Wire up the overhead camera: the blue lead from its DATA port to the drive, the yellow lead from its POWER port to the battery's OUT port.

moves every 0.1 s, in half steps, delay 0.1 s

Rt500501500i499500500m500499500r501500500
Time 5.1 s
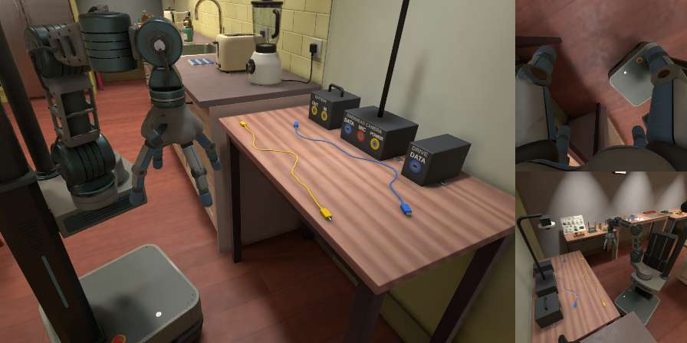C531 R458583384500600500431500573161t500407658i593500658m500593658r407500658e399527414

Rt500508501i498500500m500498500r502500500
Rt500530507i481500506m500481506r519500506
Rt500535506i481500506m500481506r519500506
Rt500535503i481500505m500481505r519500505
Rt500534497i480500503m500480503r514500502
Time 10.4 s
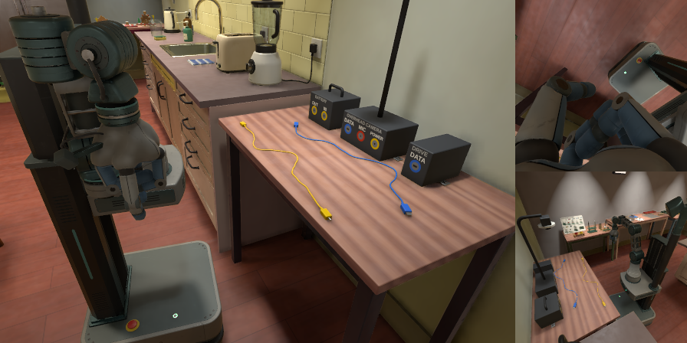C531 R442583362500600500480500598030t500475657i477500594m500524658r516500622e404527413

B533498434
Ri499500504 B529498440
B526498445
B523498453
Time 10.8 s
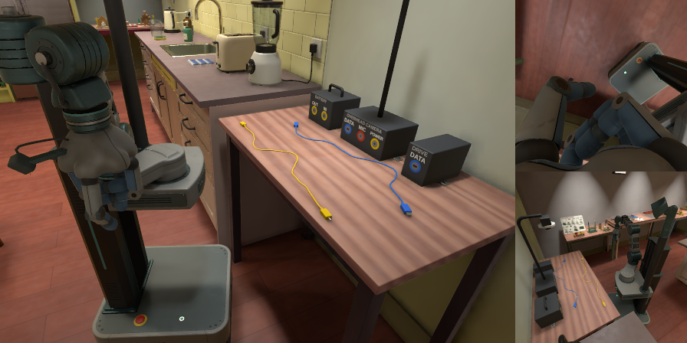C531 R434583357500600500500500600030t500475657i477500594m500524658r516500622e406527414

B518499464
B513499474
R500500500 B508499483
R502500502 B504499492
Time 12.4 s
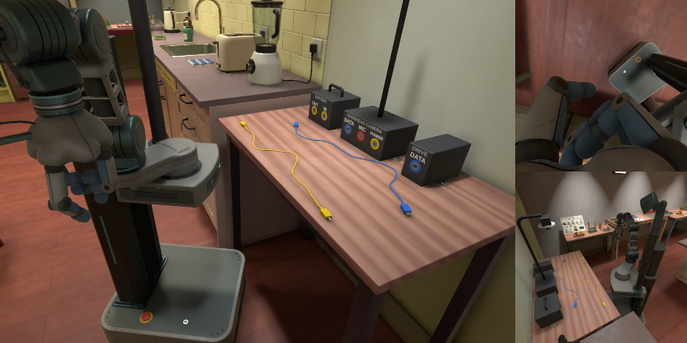C531 R429573354500600500511500599030t500475657i477500594m500524658r516500622e411515417

R500456500e502458502
R498458500e500458500
R500460502e497460496
R500460500e497460496
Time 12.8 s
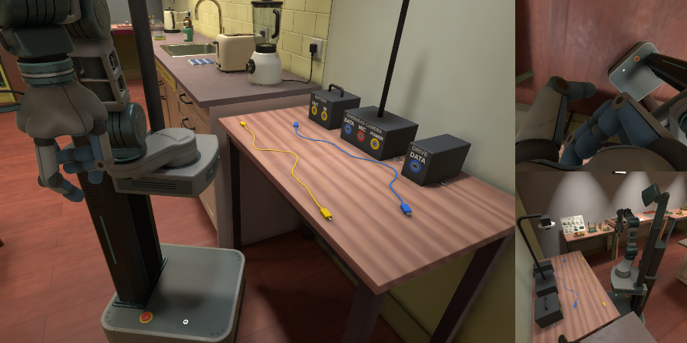C531 R430564354500600500511500599030t500475657i477500594m500524658r516500622e411506416

R500458500e500460500
R502458500e500458500
R500464500e486464493
R498476500e476476484
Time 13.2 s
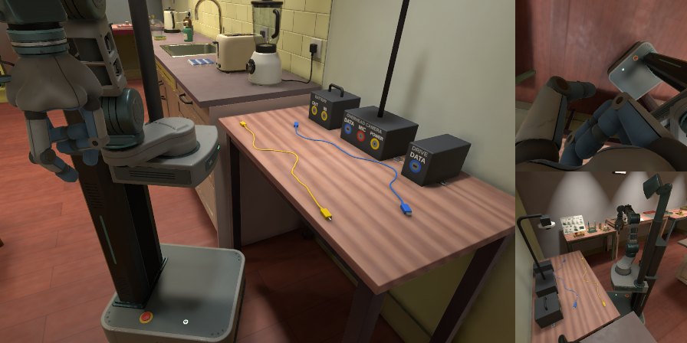C531 R430555354500600500511500599030t500475657i477500594m500524658r516500622e410498416

hold
hold
hold
hold
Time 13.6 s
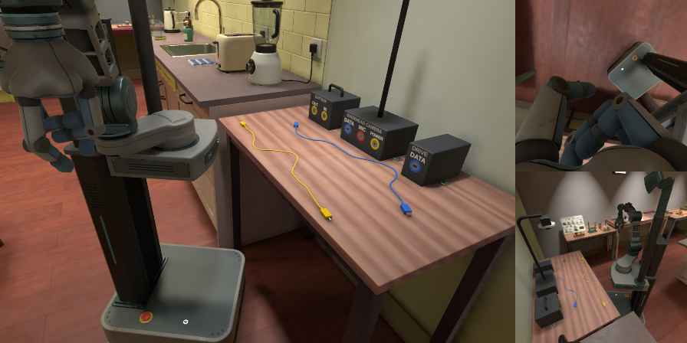C531 R430553354500600500511500599030t500475657i477500594m500524658r516500622e408497414

R500500500
hold
hold
Re507500493
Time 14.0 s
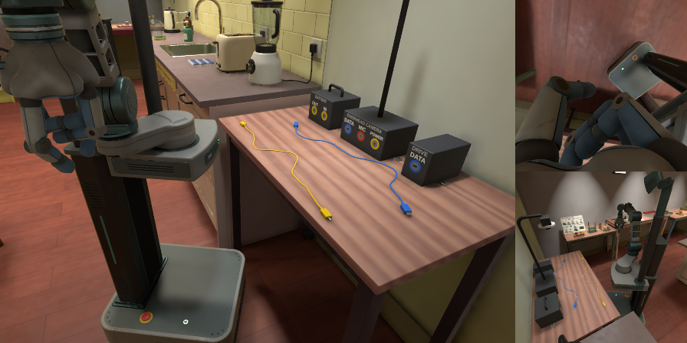C531 R430553354500600500511500599030t500475657i477500594m500524658r516500622e408497414

R506500501500502500500
R525504503500506500500
R549508509500512500500
R578510511500522500500
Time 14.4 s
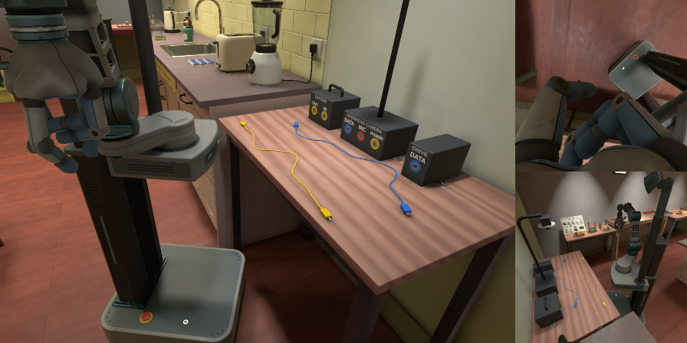C531 R433554355500600500514500599030t500476657i477500594m500524658r516500622e410498412

R603516514500528500500
R620518519500532500500
R623518524500534500500
R624520530500536500500
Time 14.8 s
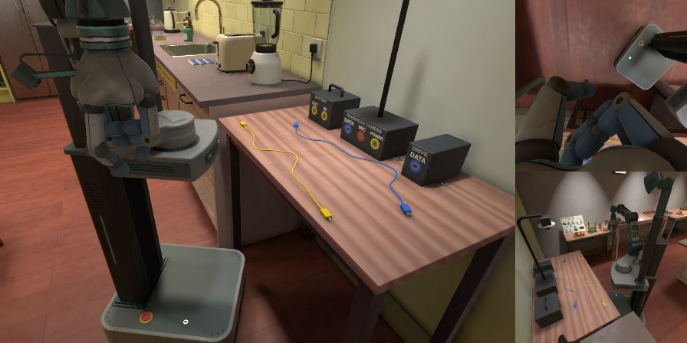C531 R455557358499600500535500594030t500476657i477500594m500524658r516500622e419501408

R624520538500536500500
R620520547502536500500
R615520554502536500500
R609522564502536500500
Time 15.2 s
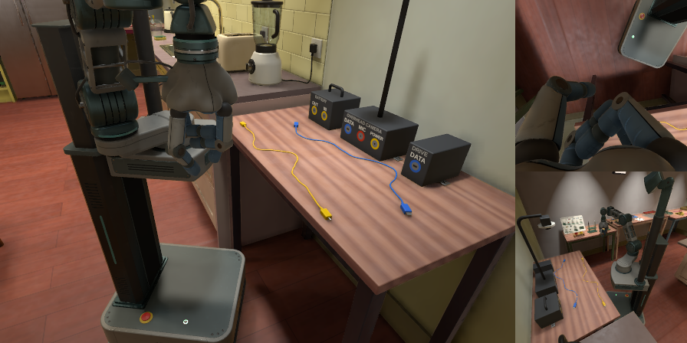C531 R482561367498600501559500581030t500476657i477500594m500524658r516500622e432505407

R601522576502534502500
R593522585502534502500
R586522595502532502500
R573520602505530503500
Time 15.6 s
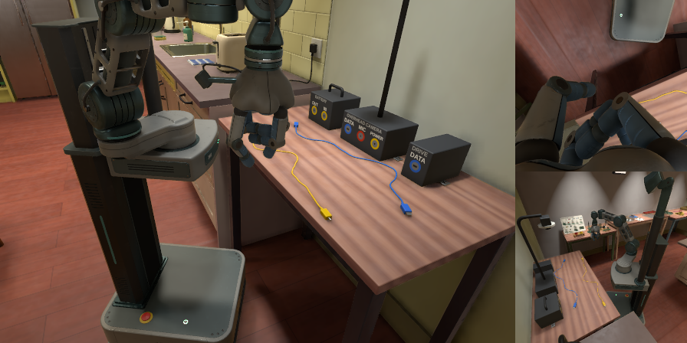C531 R503566384497600503578500563030t500476657i477500594m500524658r516500622e444507412

R565520609505528503500
R553522614507526503500
R542520620506524501500
R535518622506522501500
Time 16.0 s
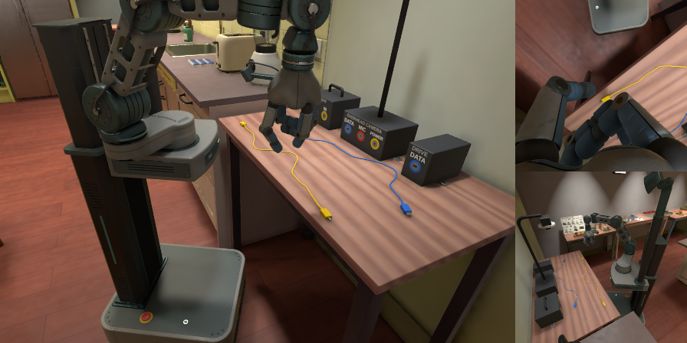C531 R516571408496600508589500546030t500476657i477500594m500524658r516500622e451504419

R527518623507520503500
R521518624509520502500
R519518625509520502500
R515518627509518502500
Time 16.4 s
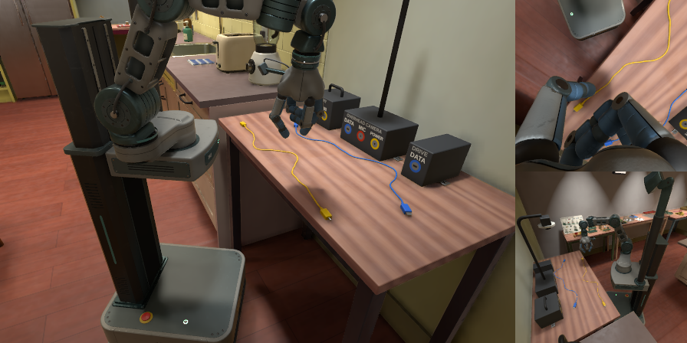C531 R522575435496599513595500531030t500476657i477500594m500524658r516500622e456501425

R515518627511518502500e526506527
R515518626510518500500
R513516626508518500500
R515516627508516500500
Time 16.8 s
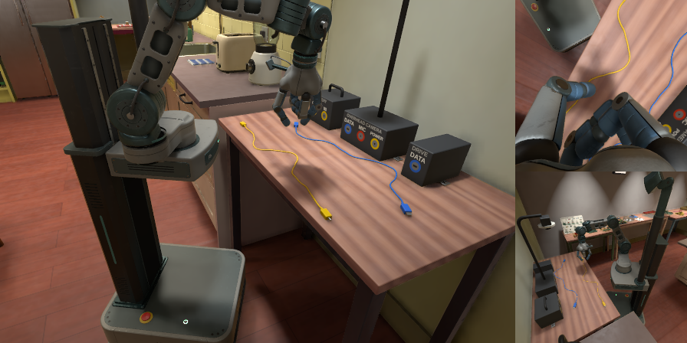C531 R525579463497598519598500518030t500476657i477500594m500524658r516500622e462502432

R515518627508518500500
R515518626510518500500
R515518626510518500500e538518545
R515518626510518500500e538522549
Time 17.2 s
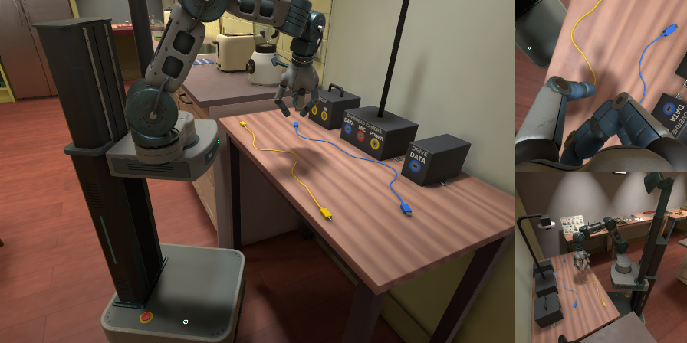C531 R528583490499597525600500504030t500476657i477500594m500524658r516500622e471504441

R515518626508518498500e538524556
R517518627508518498500
R517518625510518498500
R515518615507516496500
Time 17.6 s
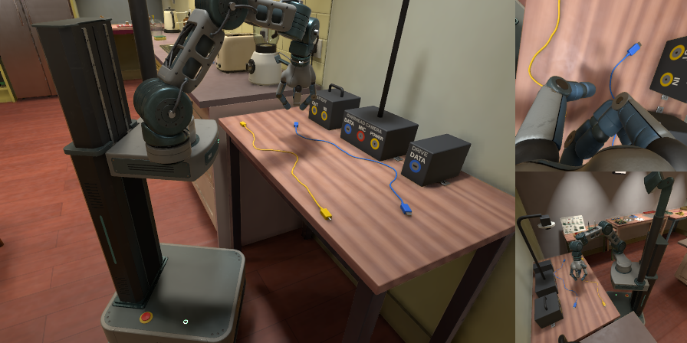C531 R532587518502595530600501491030t500476657i477500594m500524658r516500622e480509454

R513516597507512496500
R510514571505508497500
R508512541504506497500
R505506517
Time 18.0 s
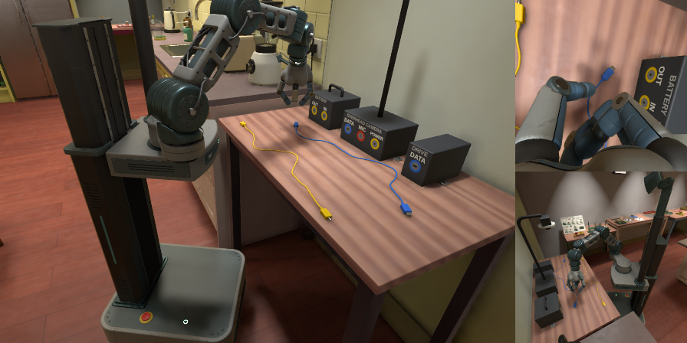C531 R534590537506594533599500483030t500476657i477500594m500524658r516500622e485512463

hold
hold
hold
R502510500502500500500
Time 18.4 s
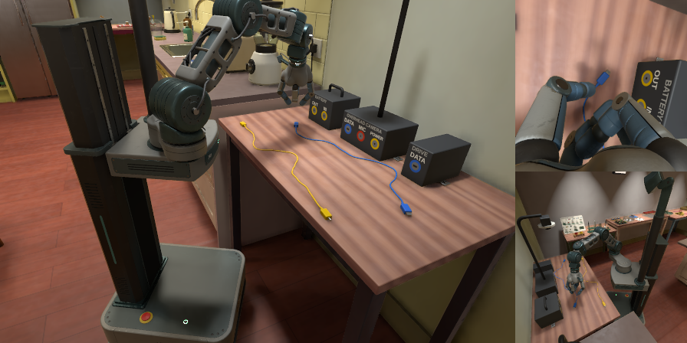C531 R534591538507594534598500482030t500476657i477500594m500524658r516500622e485513463

R505524503506498499500
R509544504512498500500e505522495
R512560508516498499500e510532498
R512566510516496497500e510536500
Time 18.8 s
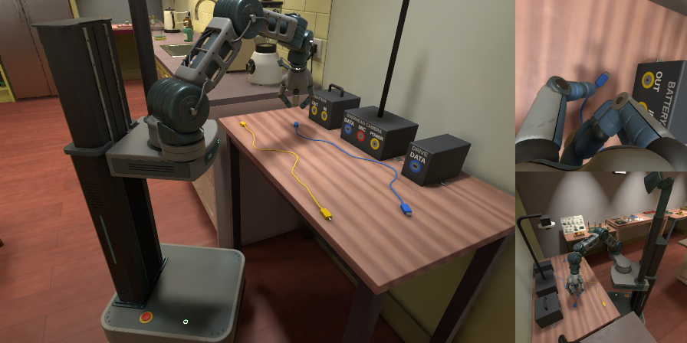C531 R536598539507592539599500483030t500476657i477500594m500524658r516500622e486517463

R512564510516496497500e514530499
R509550506514498497500e515526501
R507532503510500498500
R502514502
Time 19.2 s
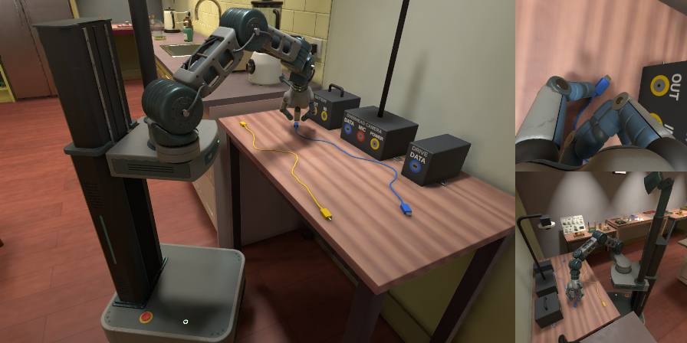C531 R538609541508587548599500485030t500476657i477500594m500524658r516500622e489522463

hold
hold
hold
hold
R499502504
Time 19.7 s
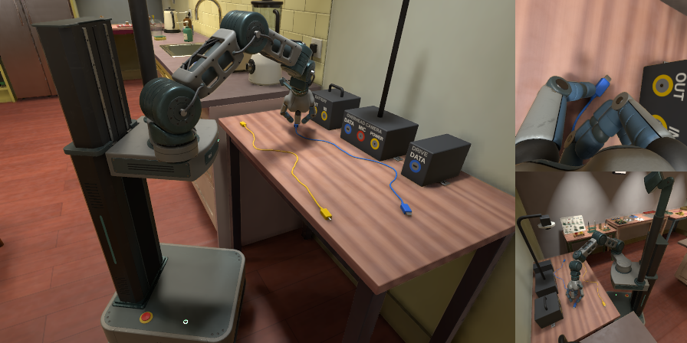C531 R538610541508587549599500485030t500476657i477500594m500524658r516500622e489523463

R500504508
R500508508
R499510506
R497510505
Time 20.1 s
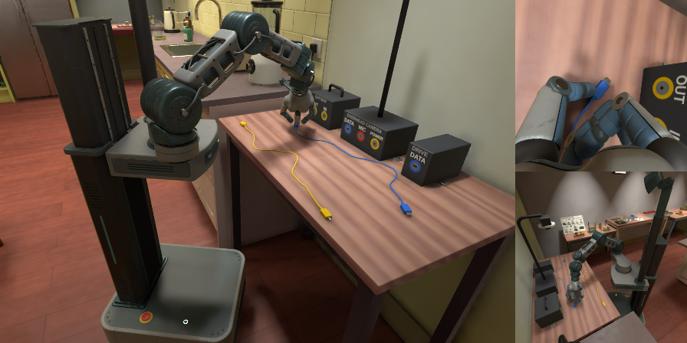C531 R538612543508587549599500485030t500476657i477500594m500524658r516500622e489523464

R499510504
R498510502
R500508500
R500506500
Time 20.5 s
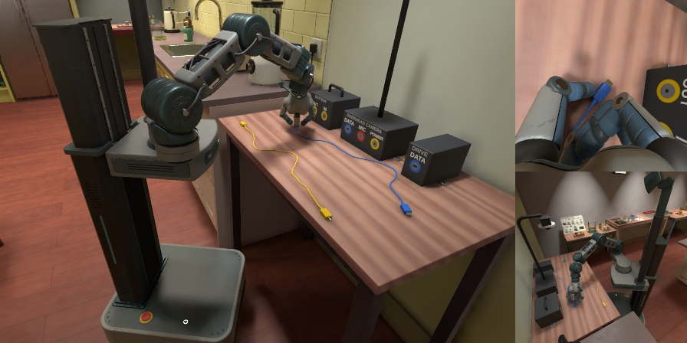C531 R538614543508587549599500485030t500476657i477500594m500524658r516500622e490524465

R500506500
R500506500
R500508500
R500508500
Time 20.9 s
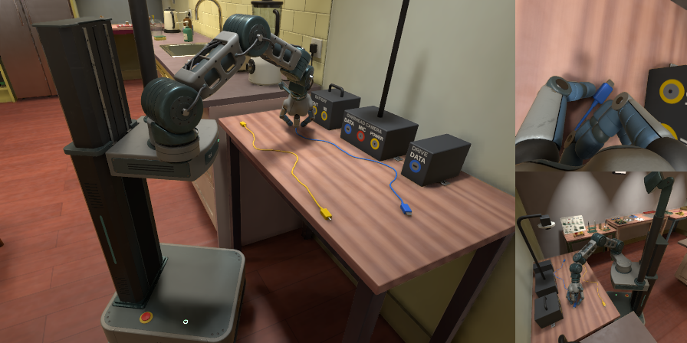C531 R538615543508587549599500485030t500476657i477500594m500524658r516500622e490525466

R500500500
Rm500501500
hold
hold
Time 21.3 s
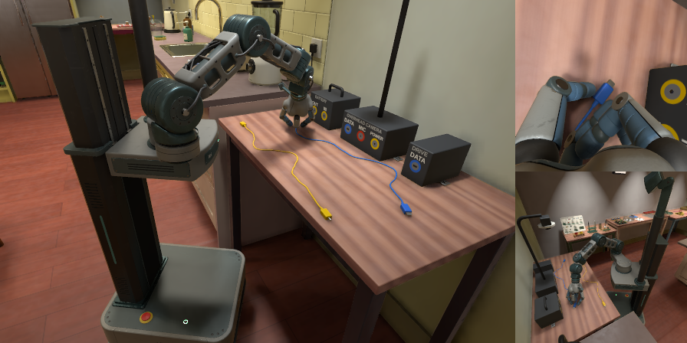C531 R538615543508587549599500485030t500476657i477500594m500524657r516500622e490525466

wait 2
R500498500t500500501
hold
R500498500
hold
Rt500500499
hold
Rt500508500m500492501
hold
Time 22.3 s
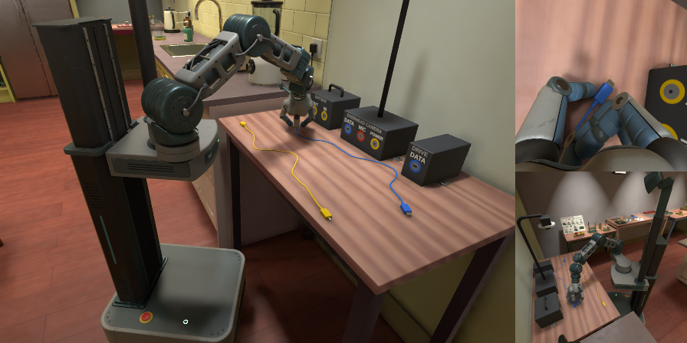C531 R538615543508587549599500485030t500476657i477500594m500524658r516500622e490525465

Rm500492500
Rm500494499
Rt500502499m500493498
Rt500504498m500491497
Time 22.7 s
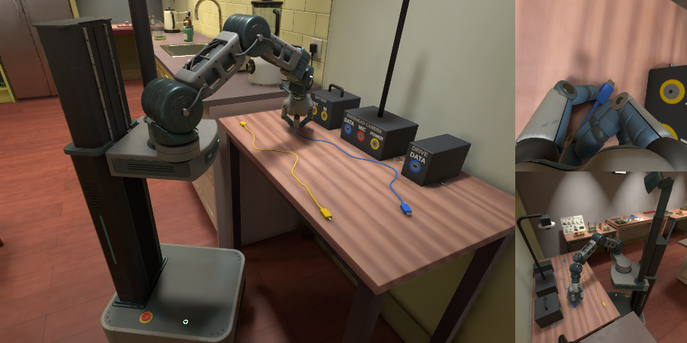C531 R538615543508587549599500485016t500483658i477500594m500517659r516500622e490525465

Rt500505498m500489496
Rt500507497m500487495
Rt500508496m500486493
Rt500510495
hold
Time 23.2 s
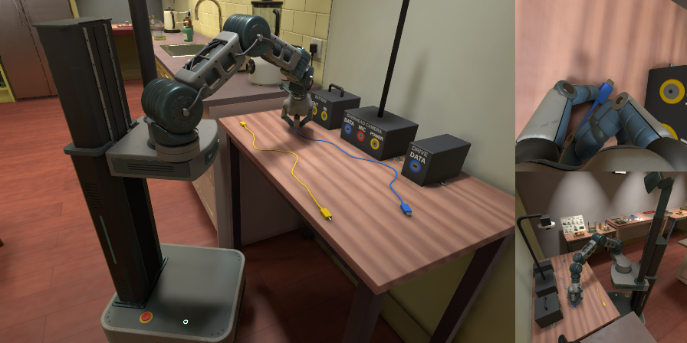C531 R538615543508587549599500485013t500483658i477500594m500515659r516500622e490525465

hold
R500484500
R503464493500504502500
R511446471500518502500
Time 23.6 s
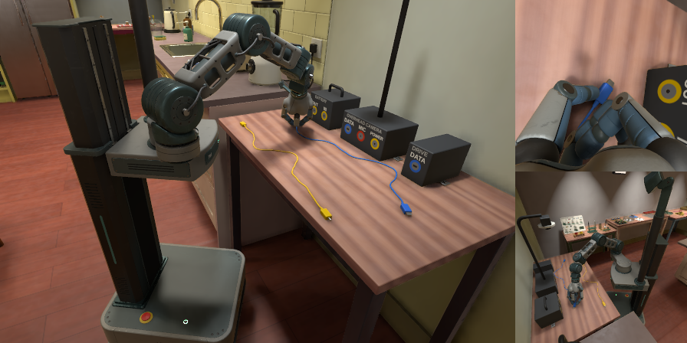C531 R538612543508587549599500484013t500483658i477500594m500515659r516500622e489523465

R519440443500536500500
R525454413500554500500
R534478393500568500500
R539494388500574500500
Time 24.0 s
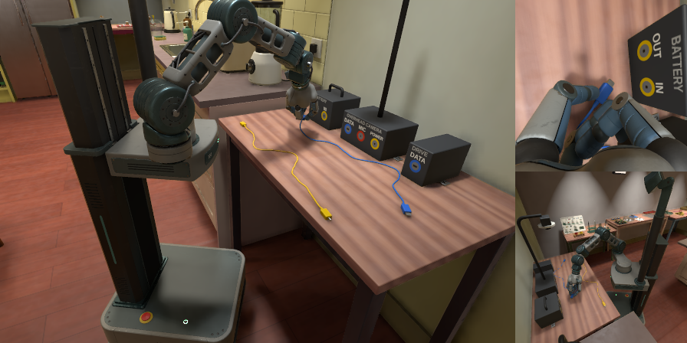C531 R544602526525586543586501449013t500483658i477500594m500515659r516500622e479514456

R539500390498574500500e467470476
R545504399498570500500e487478486
R554508416498562500500
R550510453498540500500
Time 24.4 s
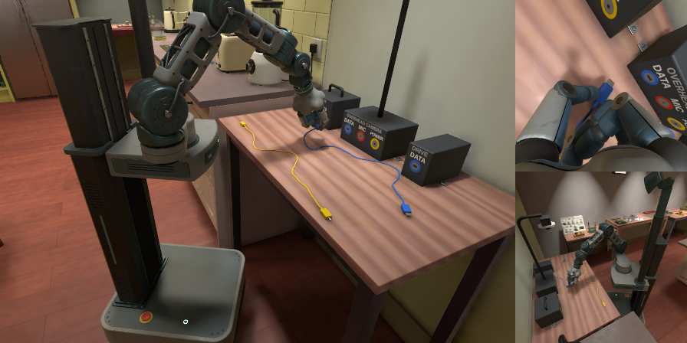C531 R554603504543587525550501413013t500483658i477500594m500515659r516500622e475510452

R539510490498518500500
R521506504
R507502503
R500500500500500498500
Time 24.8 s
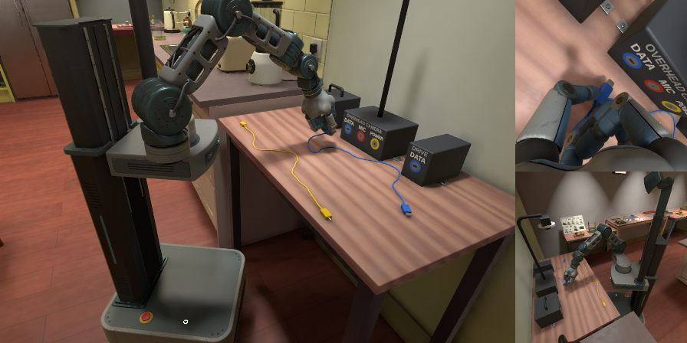C531 R560604502544587521542501409013t500483658i477500594m500515659r516500622e479511454

R500500502
hold
R507500503500502498500
R516500507499504496500
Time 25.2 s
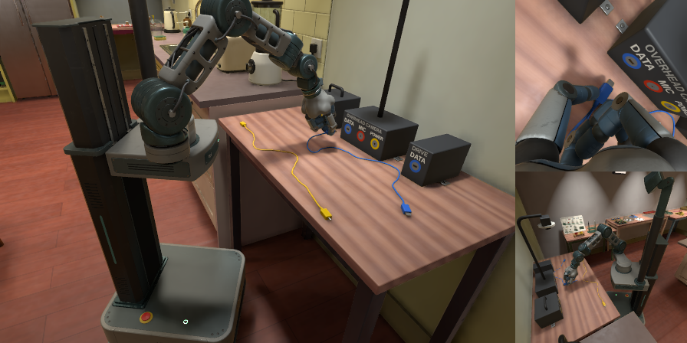C531 R560604503545587521542500409013t500483658i477500594m500515659r516500622e479512454

R527502511497506495500
R533502514495506493500
R531500512495506495500
R522500510497506496500
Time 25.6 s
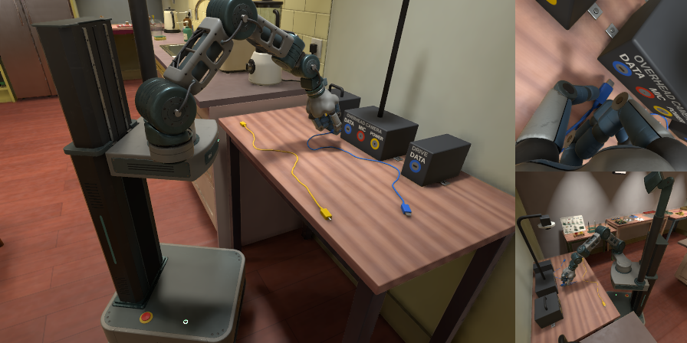C531 R567605505549585516538496408013t500483658i477500594m500515659r516500622e483514458

hold
hold
R500500498500500498500
hold
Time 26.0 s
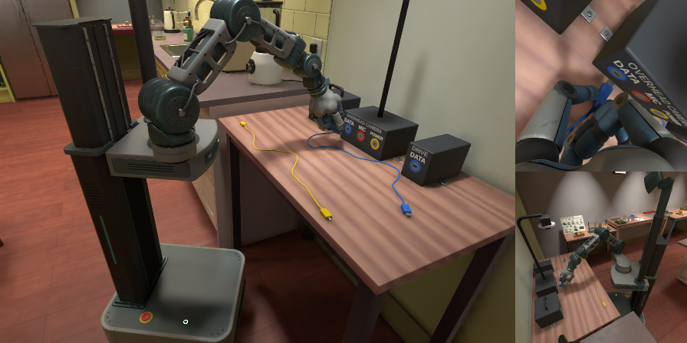C531 R568605505551585515536495407013t500483658i477500594m500515659r516500622e483515459

hold
R505500503
R509500504
R509500504
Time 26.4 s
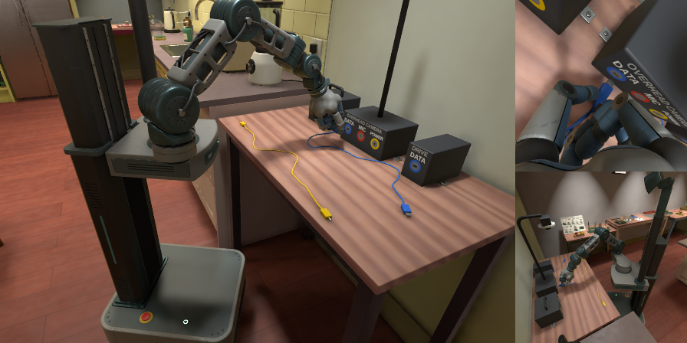C531 R569605506551585515536495407013t500483658i477500594m500515659r516500622e484515460

R509498504
R509498504
R509500504
R507500505
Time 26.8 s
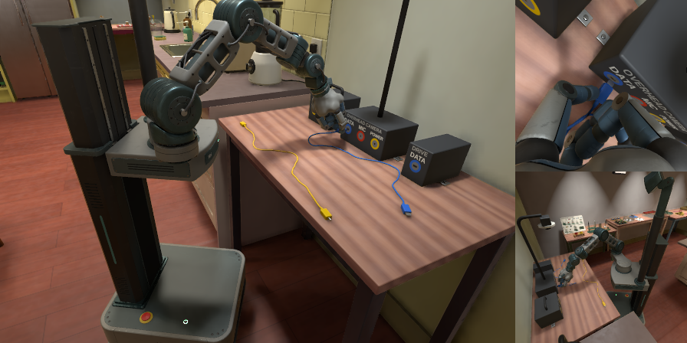C531 R571605507551585515536495407013t500483658i477500594m500515659r516500622e486516460

R507500503
R506500501
R505498503
hold
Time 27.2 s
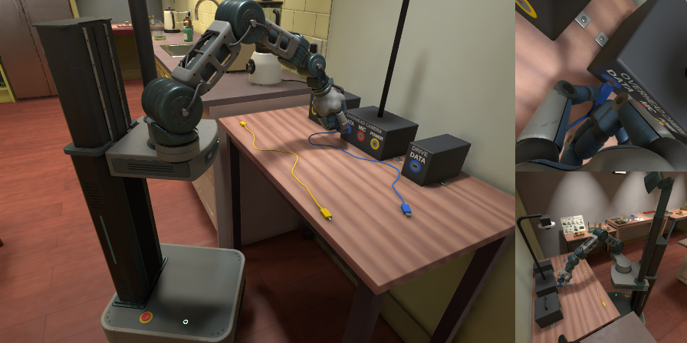C531 R572604507551585515536495407013t500483658i477500594m500515659r516500622e487516461

R502500502
hold
hold
R502502502
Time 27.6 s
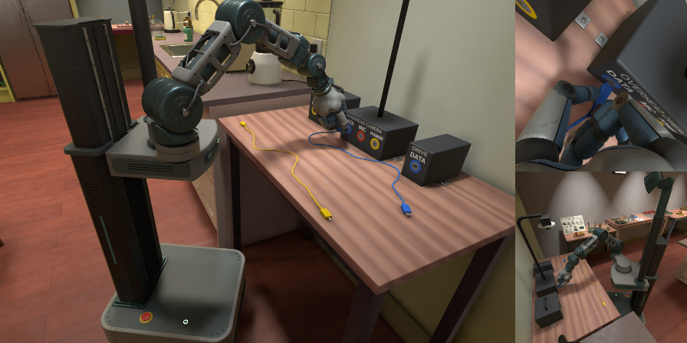C531 R572604507551585515536495407013t500483658i477500594m500515659r516500622e487516461

R504504501
R505500503
R507494503
R505498503
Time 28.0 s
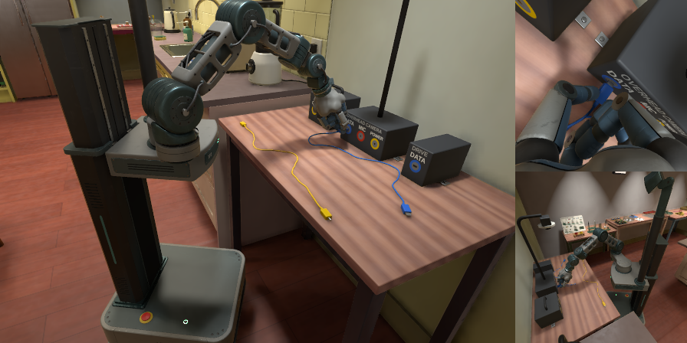C531 R572604507551585515536495407013t500484657i477500594m500515659r516500622e487516461

R504504501
R505502503
R507494503
R507498503
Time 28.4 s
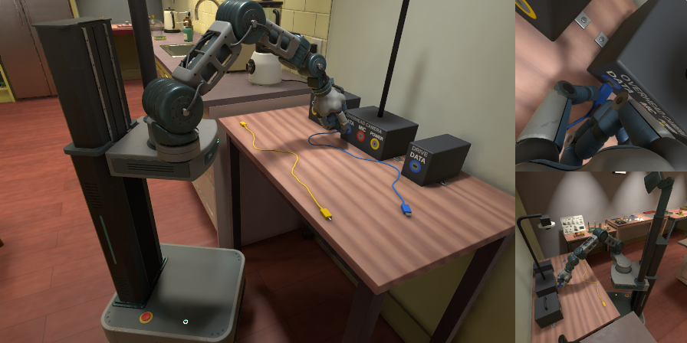C531 R572604507551585515536495407013t500484657i477500594m500515659r516500622e487516461

R504504501
R505502503
R507496503
R507498503
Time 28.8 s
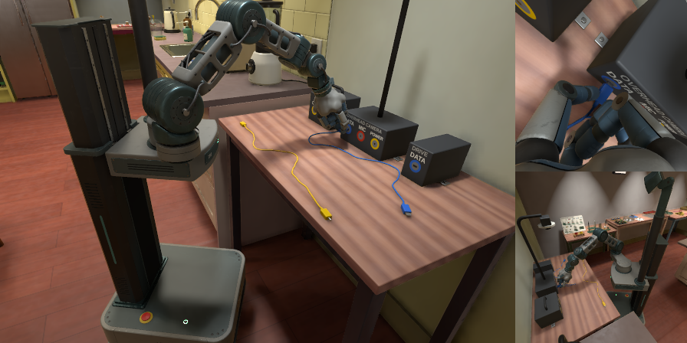C531 R572604508551585515536495407013t500484657i477500594m500515659r516500622e487516461

R504504501
R505502503
R507496503
R507498503
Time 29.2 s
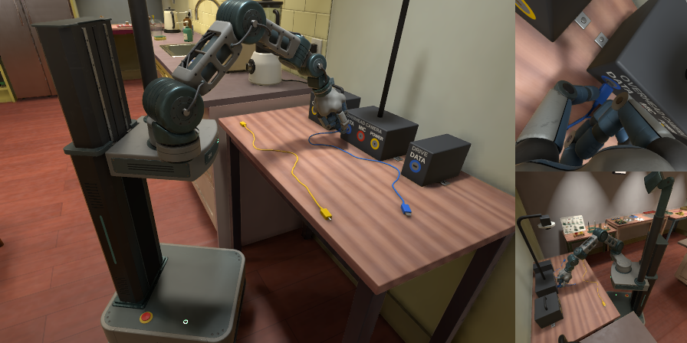C531 R572604508551585515536495407013t500484657i477500594m500515659r516500622e487516461

R505504503
R505502503
R507494503
R507496503
